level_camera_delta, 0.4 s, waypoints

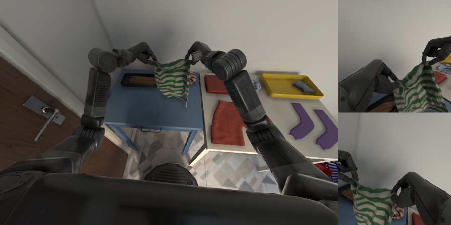R 82 305 482, -44 78 45, 0 -50 87, 0, tips 13 41 123, 18 50 123, 6 45 63, -10 43 56, -22 41 51. L -68 312 488, 61 75 26, -25 50 -83, 0, tips 15 -38 125, 17 -52 126, 6 -45 63, -10 -43 56, -22 -42 51. Base. Head 5 55. Camera 1373, 0 84 54, 100 0 0

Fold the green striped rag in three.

R501501500500499501500t504512495i500491496m500500500r500500500l500500500 L499498502501499500500t505461479i508537477m500500500r500500500l501501501
